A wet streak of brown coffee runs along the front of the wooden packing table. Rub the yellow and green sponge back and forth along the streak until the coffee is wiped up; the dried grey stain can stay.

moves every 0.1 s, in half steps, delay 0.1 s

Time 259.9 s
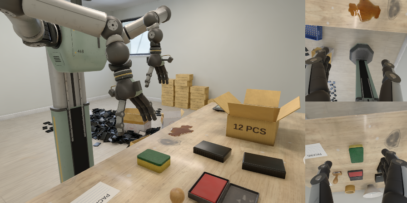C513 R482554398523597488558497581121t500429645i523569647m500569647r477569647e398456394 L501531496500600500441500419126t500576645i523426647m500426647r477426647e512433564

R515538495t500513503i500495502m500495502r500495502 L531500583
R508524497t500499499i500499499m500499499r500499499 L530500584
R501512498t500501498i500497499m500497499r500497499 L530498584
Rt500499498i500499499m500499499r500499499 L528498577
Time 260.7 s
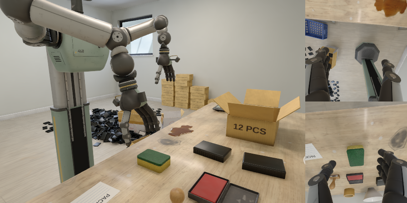C513 R485561396523597487558497581106t500438646i523562647m500562647r477562647e402461395 L513531526500600500441500419126t500576645i523426647m500426647r477426647e510439597

Rt500498499i500501499m500501499r500501499
Rt500497499 L496498499500500500500
L497498500
Ri500502500m500502500r500502500
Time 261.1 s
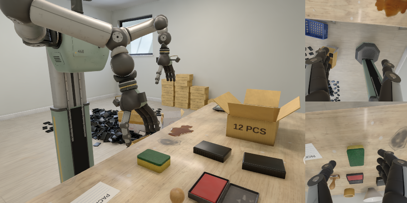C513 R486561396523597488558497581105t500438646i523561647m500561647r477561647e402461395 L514531526500600500441500419126t500576645i523426647m500426647r477426647e509438598

R504504498t500503499i500496500m500496500r500496500
R516516490t500508499i500492500m500492500r500492500
R523530486t500511500i500488500m500488500r500488500
R526540483t500510500i500488500m500488500r500488500
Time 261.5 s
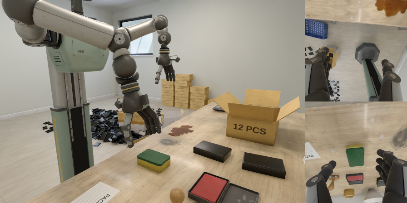C513 R488564395523597487558497581099t500441645i523557646m500557646r477557646e404462396 L514531527500600500441500419126t500576645i523426647m500426647r477426647e509438598

R519546487t500507500i500488500m500488500r500488500
R510546495t500505500i500488500m500488500r500488500
R501542498t500506500i500488500m500488500r500488500
R497534500t500507500i500495500m500495500r500495500e513516509
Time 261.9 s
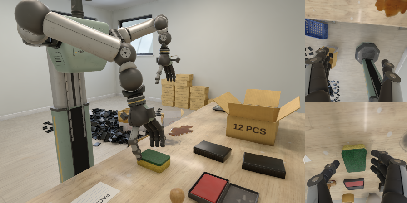C513 R492574393522597488558497581077t500448645i523543646m500543646r477543646e409469399 L514531526500600500441500419126t500576645i523426647m500426647r477426647e509438598

R497522500t500509500i500495500m500495500r500495500e512510508
R499510502t500510500i500496500m500496500r500496500
R497502500t500510500
Rt500502500i500497500m500497500r500497500
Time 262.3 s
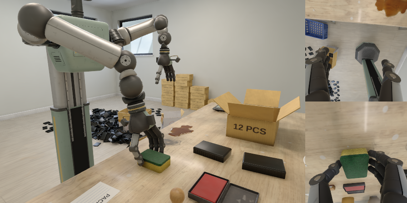C513 R492579393523597487558497581062t500457645i523537646m500537646r477537646e410471400 L514531526500600500441500419126t500576645i523426647m500426647r477426647e509438598

Rt500513498i500491499m500490499r500490499
Rt500523495i500485498m500485498r500485498
Rt500524495i500485498m500485498r500485498
Rt500517496m500488498
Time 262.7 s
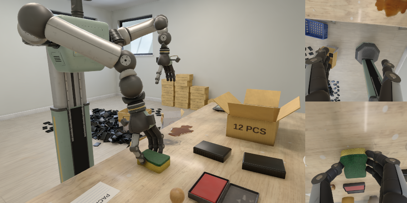C513 R492578392523597487558497581045t500467644i523529646m500529646r477529646e410471400 L514531526500600500441500419126t500576645i523426647m500426647r477426647e509438598

Rt500509498i500492499m500491499r500492499
Rt500504500i500494500m500493500r500494500
Rt500502501m500495500r500496500
Rt500501501i500496500m500497500r500497500
